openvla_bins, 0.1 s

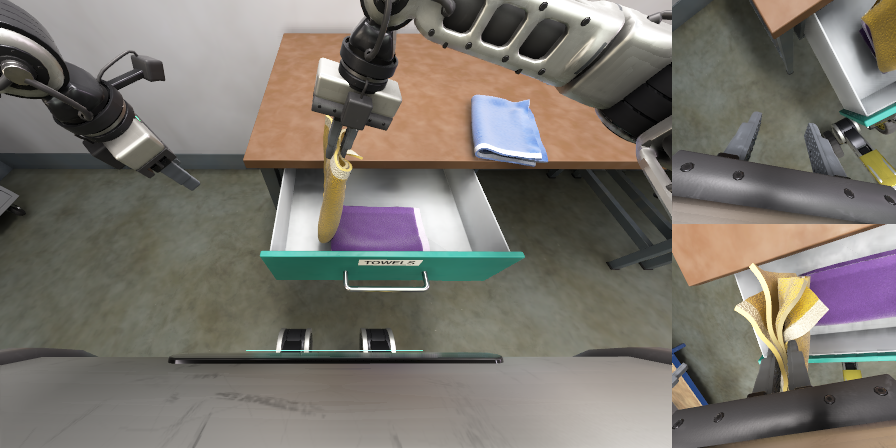R 1 -125 384, -27 51 82, 96 15 22, 10. L -274 -92 394, 7 30 95, 72 65 -25, 53. Base. Head 0 58. Camera 1178, 0 -53 -85

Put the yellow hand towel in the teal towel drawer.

126 128 128 128 126 129 13 128 128 128 128 128 128 124 128 128 128 128 128
